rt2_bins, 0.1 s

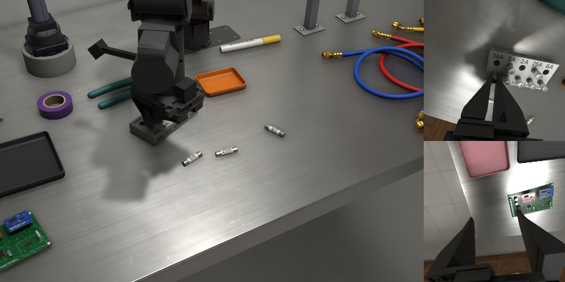R 397 -296 119, -4 1 -100, -6 100 2, 75. L 306 87 39, 0 0 -100, -38 92 0, 9. Camera 966 -165 610, -65 37 -66, 48 88 1

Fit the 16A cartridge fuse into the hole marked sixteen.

0 128 128 128 128 128 128 0 128 128 132 129 129 128 241
